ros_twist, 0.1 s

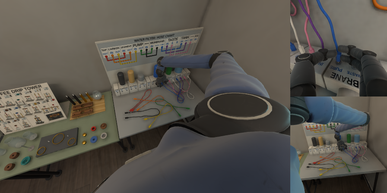R 697 -694 57, 8 -35 -93, 31 90 -31, 4, tips 0 -16 158, 15 6 162, -15 15 162. Base. Head -34 52. Camera 118 -52 903, 51 -35 -79, -57 -82 0

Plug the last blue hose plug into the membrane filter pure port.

twist: {linear: {x: 0.028, y: -0.003, z: -0.002}, angular: {x: 0.00, y: 0.00, z: 0.00}}
gripper: {position: 0.000}
thumb: {thumb_x: 0.000, thumb_y: 0.011, thumb_z: -0.010}
index: {index_x: 0.000, index_y: -0.011, index_z: -0.010}
middle: {middle_x: 0.000, middle_y: -0.009, middle_z: -0.010}
cmd_vel: {linear: {x: 0.000, y: 0.000}, angular: {z: 0.00}}
head: {pan: 0.00, tilt: 0.00}
